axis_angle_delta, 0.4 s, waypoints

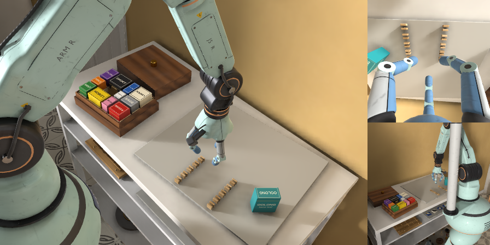R 419 -122 118, 1 -1 -100, 40 92 0, 52, tips 0 -34 146, 29 17 146, -29 17 147. Base. Camera -69 -485 824, 51 49 -71, 73 -68 5

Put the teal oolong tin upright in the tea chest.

position: 3.0 -15.6 -0.4; rotation: 0.01 0.04 1.00 12.0; gripper: 5.2; thumb: 0.0 0.0 0.0; index: 0.0 0.0 0.0; middle: 0.0 0.0 0.0
